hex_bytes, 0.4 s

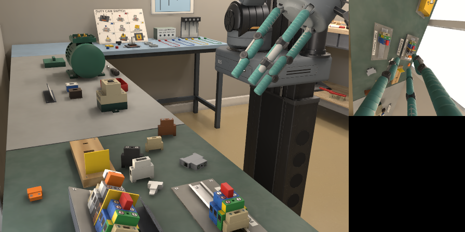R 138 147 596, -60 76 -26, 0 -33 -94, 43. Base. Camera 437, 0 35 94, 100 -1 0

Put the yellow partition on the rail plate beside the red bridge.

927757992800800800A9E800800800
